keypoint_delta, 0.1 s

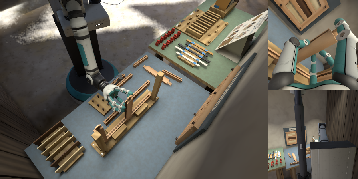R -8 734 360, 74 3 -67, -67 1 -74, 41, tips 0 -30 148, 89 -29 145, 16 23 147, -15 23 147, -92 -30 144. Base. Camera 934, 4 85 53, 100 -5 0

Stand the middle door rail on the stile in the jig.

R496500503503501503497501496t500500499i500500500m502500500r498500500l500500500 B500500500
